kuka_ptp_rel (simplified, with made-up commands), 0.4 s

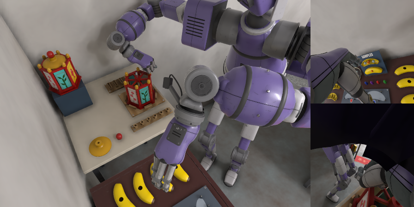R joints -49 64 65 112 124 -98 -92, 177 -396 929, -24 14 -96, -5 99 15, 0, tips 35 65 102, 21 42 63, 5 40 64, -10 38 59. L joints 127 17 -82 83 -115 87 -115, 605 -7 1115, 0 0 -100, -100 0 0, 96, tips 15 12 123, 21 -106 124, 4 -106 125, -13 -107 122. Torso joints 423. Base. Camera 812 148 1632, -50 -43 -75, -58 81 -8

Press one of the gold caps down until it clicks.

R: PTP_REL {A1 1.64, A2 0.10, A3 -3.57, A4 -1.42, A5 -1.33, A6 0.65, A7 -1.56}
L: PTP_REL {A1 -0.06, A2 -0.32, A3 -0.10, A4 -0.38, A5 -0.05, A6 -0.07, A7 -0.06}
